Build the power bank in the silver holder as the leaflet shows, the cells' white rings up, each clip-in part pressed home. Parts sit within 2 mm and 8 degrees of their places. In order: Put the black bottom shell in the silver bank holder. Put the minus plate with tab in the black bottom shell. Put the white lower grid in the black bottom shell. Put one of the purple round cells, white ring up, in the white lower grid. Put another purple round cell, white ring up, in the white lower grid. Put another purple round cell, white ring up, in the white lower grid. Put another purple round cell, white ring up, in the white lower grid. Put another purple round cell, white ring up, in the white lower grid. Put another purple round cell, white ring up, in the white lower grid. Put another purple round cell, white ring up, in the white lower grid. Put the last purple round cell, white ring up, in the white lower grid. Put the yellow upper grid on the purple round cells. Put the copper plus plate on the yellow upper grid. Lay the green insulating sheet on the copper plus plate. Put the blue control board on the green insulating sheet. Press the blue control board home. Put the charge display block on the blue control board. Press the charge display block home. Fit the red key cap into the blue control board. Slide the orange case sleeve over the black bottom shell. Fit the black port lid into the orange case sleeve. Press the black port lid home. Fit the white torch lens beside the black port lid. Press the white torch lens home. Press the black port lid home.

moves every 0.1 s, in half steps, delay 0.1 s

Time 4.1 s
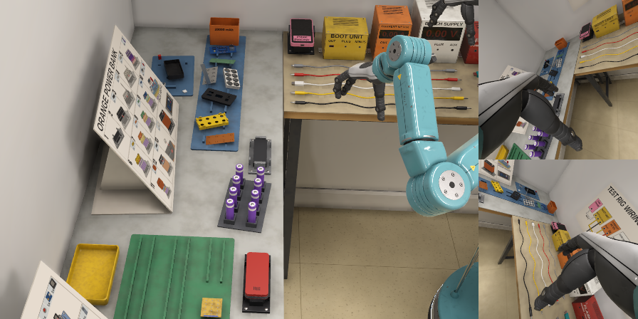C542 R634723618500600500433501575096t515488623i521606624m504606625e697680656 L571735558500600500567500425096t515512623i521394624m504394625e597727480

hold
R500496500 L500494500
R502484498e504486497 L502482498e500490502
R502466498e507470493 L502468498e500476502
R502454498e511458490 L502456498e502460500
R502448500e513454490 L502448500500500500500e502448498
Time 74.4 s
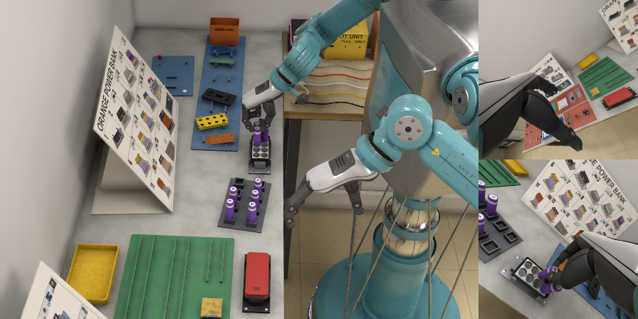C542 R513772579502600500400502502005t516532624i516559625m507545563e554744647 L538705443500600500599500517096t515512623i521394624m504394625e620693424

hold
R498500500t501507498i501493498
R498502500t501500500i500499500
Rt500499500i500501500
Rt500498500i500502500
Rt500498500i500502500
R500498500t500498500i500503500
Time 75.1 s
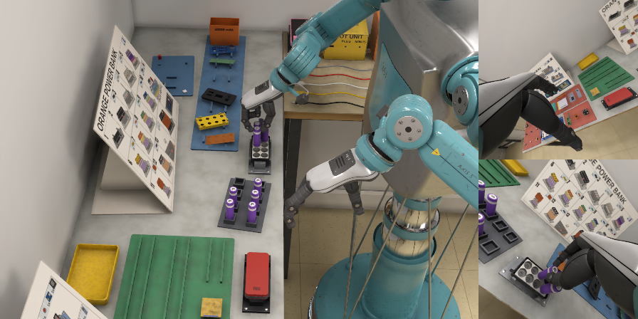C542 R513772579502600500400502502009t516529624i516561625m507545563e554744647 L538705443500600500599500517096t515512623i521394624m504394625e620693424

R500486500t500498500
R500474498i500502500m500500501
R500472490500496500500t500497500i500505500m500500502
R501476480500488500500t500497500m500498507
R502486459500478500500i500504500m499499509
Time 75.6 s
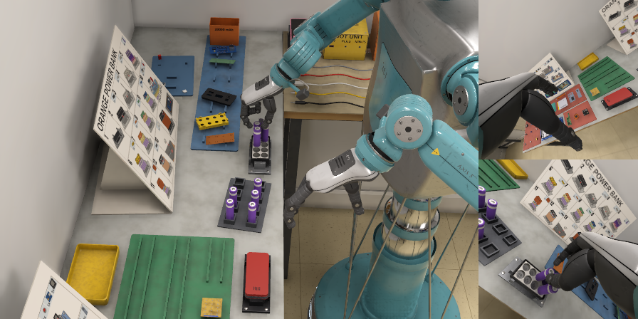C542 R513768578502600500400502501013t515527624i516565625m507545563e552744645 L538705443500600500599500517096t515512623i521394624m504394625e620693424

R501494441500470500500m499499508
R501498431500464502500
R501498429498462502500m500500502e475492469
R501500429498460500500m500500502
R501502429498460500500
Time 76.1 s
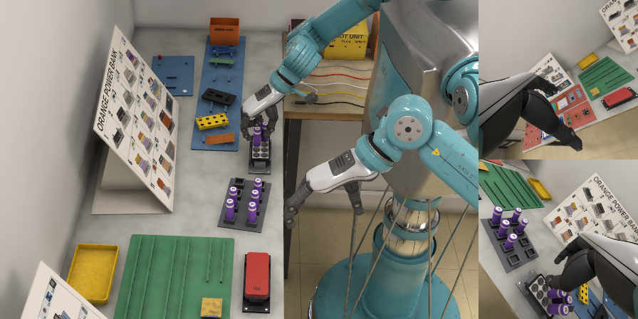C542 R513766562501600501405501470016t515525624i516569625m506543573e545742636 L538705443500600500599500517096t515512623i521394624m504394625e620693424

R501504429498462500500
R501508429498462500500
R500512431498464500500
R501514439498466500500
R501512453498474500500
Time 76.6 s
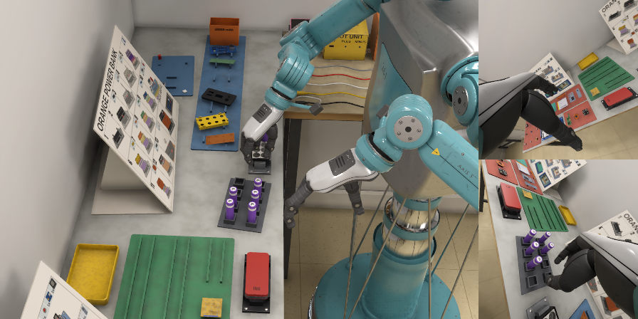C542 R513768543501600501421501439016t515525624i516569625m506543574e541741626 L538705443500600500599500517096t515512623i521394624m504394625e620693424

R501508469498482500500
R502504486
R499502496
hold
hold
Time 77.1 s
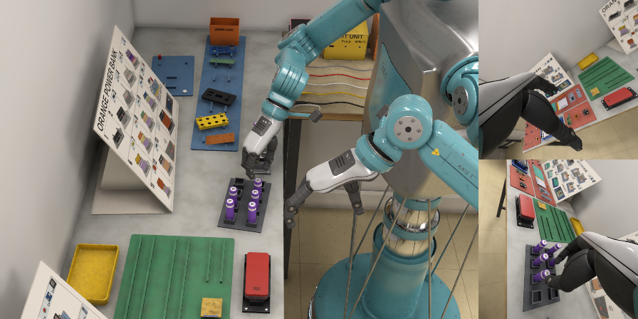C542 R514769537501600500428500431016t515525624i516569625m506543574e541740624 L538705443500600500599500517096t515512623i521394624m504394625e620693424

R500518500
R500534500
R500536502
R500526500t500502500i500499500
R500516500t500504500i500496500
